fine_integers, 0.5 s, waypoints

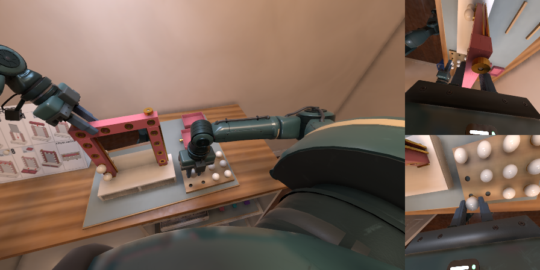R 378 -205 99, 11 10 -99, -28 -95 -13, 28. L 573 13 297, -13 -42 -90, 95 -32 1, 31. Base. Head -35 44. Camera 95 -47 605, 59 -41 -69, -57 -82 0
37780,-20500,9875,-29878,4359,-1431,2777,57269,1309,29727,22930,16511,-5166,3128,0,0,0,-6110,7689

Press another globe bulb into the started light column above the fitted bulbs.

43599,-8705,13875,-27780,1817,-10705,0,57170,1164,28533,23011,16578,-5164,0,-6,11,1,-6105,7688
